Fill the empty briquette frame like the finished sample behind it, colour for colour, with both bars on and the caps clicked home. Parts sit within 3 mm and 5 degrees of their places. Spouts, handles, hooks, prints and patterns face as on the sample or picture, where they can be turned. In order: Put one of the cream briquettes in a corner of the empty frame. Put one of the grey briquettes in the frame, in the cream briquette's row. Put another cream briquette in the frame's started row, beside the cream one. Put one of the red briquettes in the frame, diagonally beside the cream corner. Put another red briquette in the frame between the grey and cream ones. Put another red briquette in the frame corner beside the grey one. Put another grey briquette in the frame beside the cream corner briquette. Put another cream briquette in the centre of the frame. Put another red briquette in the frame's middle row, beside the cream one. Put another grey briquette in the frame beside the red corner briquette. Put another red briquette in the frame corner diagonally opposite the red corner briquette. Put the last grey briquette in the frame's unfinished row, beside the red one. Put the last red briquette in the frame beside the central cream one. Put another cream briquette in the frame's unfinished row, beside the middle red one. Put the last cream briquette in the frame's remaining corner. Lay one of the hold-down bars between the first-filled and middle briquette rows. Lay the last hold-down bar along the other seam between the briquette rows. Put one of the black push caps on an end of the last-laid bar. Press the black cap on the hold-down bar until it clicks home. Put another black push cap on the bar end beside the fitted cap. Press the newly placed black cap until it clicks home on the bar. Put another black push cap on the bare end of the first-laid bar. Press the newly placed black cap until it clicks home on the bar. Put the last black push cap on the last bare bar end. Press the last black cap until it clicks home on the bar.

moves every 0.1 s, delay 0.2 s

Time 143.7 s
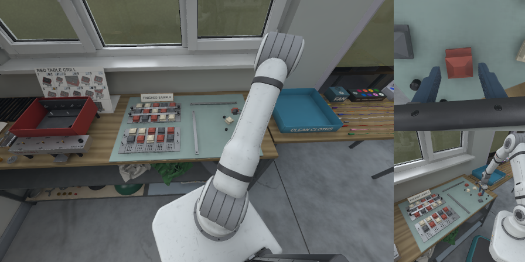C552 R566686391500600500533500594053e548547349 E473552

R500506500
hold
hold
R500500499500500500478
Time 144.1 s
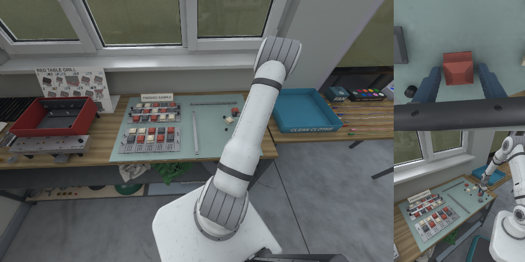C552 R566689391500600500533500594053e549549351 E473552

hold
hold
hold
hold
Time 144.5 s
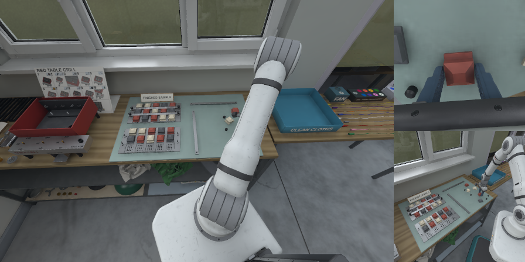C552 R566689391500600500533500594040e549549351 E473552

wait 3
R500494500
R499488500500499500500
R494477500500497499500
R485471499500495500500
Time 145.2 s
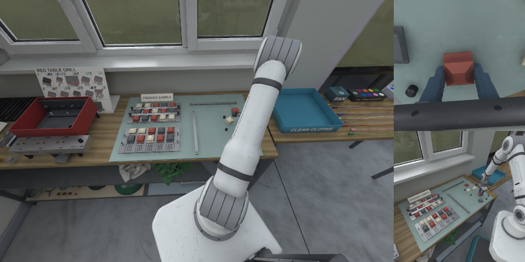C552 R566688391500600500533500594039e549549350 E473552

R468474496500490500500
R453482493500484500500
R444490493500481500500
R443494493500481501500
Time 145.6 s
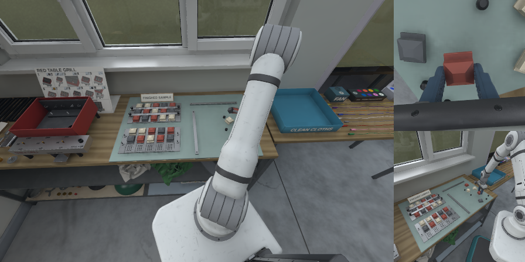C552 R554678389500600500519500598039e539539345 E473552

R443496493500481501500
R443496493500481501500
R442496493500481500500
R443496493500481500500
